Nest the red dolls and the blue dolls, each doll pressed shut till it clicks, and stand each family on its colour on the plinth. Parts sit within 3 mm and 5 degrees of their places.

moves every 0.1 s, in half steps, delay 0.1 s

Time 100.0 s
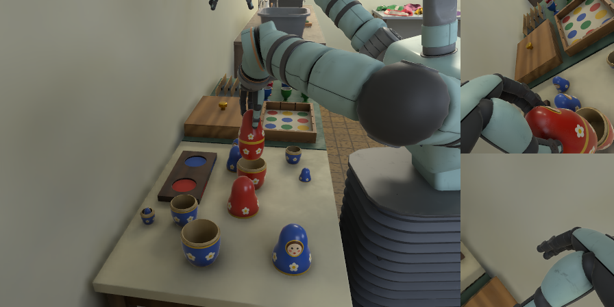C529 R501524498500600500400500501081t513490603i518589604m503590605e569513547 L511577433500600499525499403036t513487605i520438605m505439605e544533344

L506524517
L503516504
L502508500
hold
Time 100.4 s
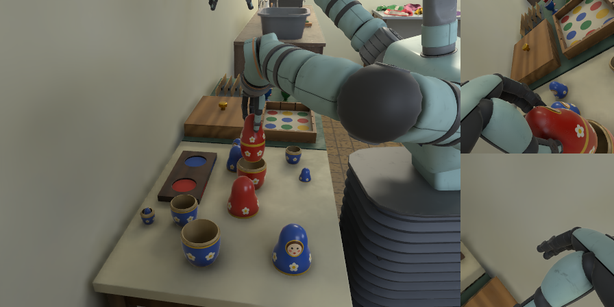C529 R501524497500600500400500501081t513490603i518589604m503590605e569513547 L512582437500600500525500403036t513487605i520438605m505439605e543535346

hold
hold
L500506498
L500516498
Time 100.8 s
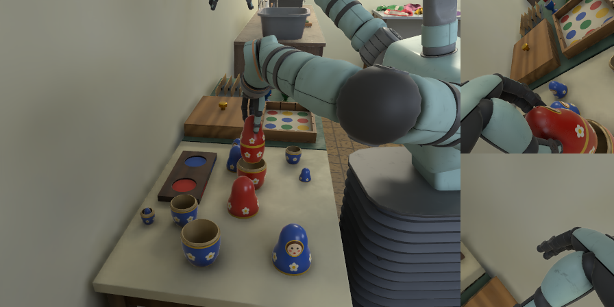C529 R501524498500600500400500501081t513490603i518589604m503590605e569513547 L512583437500600500525500403036t513487605i520438605m505439605e543536346

L502524500
L502532500
L502534498
L502534498
